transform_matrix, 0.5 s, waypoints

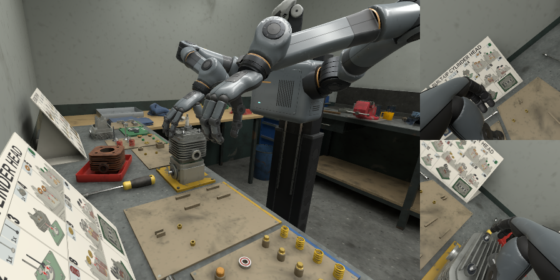R 547 -39 175, -3 -3 -100, 99 -11 -3, 96, tips 17 -21 118, 30 114 119, 6 114 121, -19 114 117. L 642 232 247, 0 0 -100, -99 11 0, 44, tips 17 -16 123, 26 -77 125, 6 -76 124, -15 -77 121. Base. Camera 977 584 379, -62 -73 -29, -77 64 4
right matrix: 0.107 0.994 -0.032 0.547 0.994 -0.108 -0.028 -0.039 -0.031 -0.029 -0.999 0.175; gripper: 0.096; thumb: 0.017 -0.021 0.118; index: 0.030 0.114 0.119; middle: 0.006 0.114 0.121; ring: -0.019 0.114 0.117
left matrix: -0.115 -0.993 -0.003 0.642 -0.993 0.115 0.002 0.232 -0.002 0.003 -1.000 0.247; gripper: 0.044; thumb: 0.017 -0.016 0.123; index: 0.026 -0.077 0.125; middle: 0.006 -0.076 0.124; ring: -0.015 -0.077 0.121
base: 0.000 0.000 0.000

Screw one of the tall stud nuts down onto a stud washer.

right matrix: 0.107 0.993 -0.044 0.544 0.994 -0.108 -0.028 -0.042 -0.033 -0.041 -0.999 0.207; thumb: 0.017 -0.020 0.118; index: 0.030 0.113 0.120; middle: 0.006 0.115 0.121; ring: -0.018 0.114 0.117
